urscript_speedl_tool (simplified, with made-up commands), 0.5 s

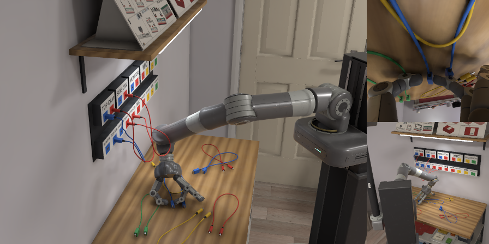R -41 1062 1475, 11 84 -53, 98 -18 -7, 21, tips 0 -24 157, 30 122 159, 0 21 160, -30 125 157. Base. Camera 1852, 0 42 91, 100 -1 0

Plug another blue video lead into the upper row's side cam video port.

speedl(in_tool([-0.004, 0.003, 0.003, 0.00, 0.00, 0.00]), a=5)
rq_move(209)
set_thumb([0.000, 0.000, 0.000])
set_index([0.000, 0.000, 0.000])
set_middle([0.000, 0.003, 0.000])
set_ring([0.000, 0.000, 0.000])
set_base([0.000, 0.000, 0.000])
